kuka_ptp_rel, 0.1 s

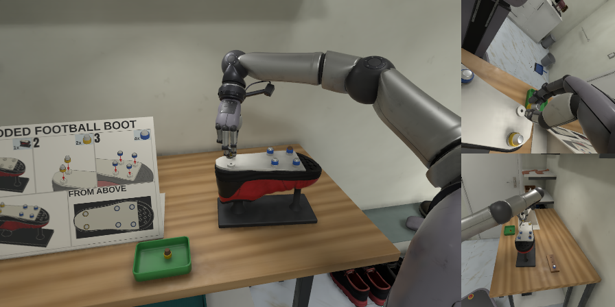R joints 116 29 60 58 -26 -94 -99, 525 -110 208, 0 0 -100, -54 84 0, 10, tips 12 28 104, 20 49 105, 5 53 105, -8 37 47. Torso joints 710. Base. Camera 101 304 510, 64 -61 -47, -70 -72 0

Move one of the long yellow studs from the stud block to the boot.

PTP_REL {A1 -0.20, A2 0.24, A3 -0.14, A4 0.27, A5 -0.12, A6 0.28, A7 -0.24}
GRIP(0.0)
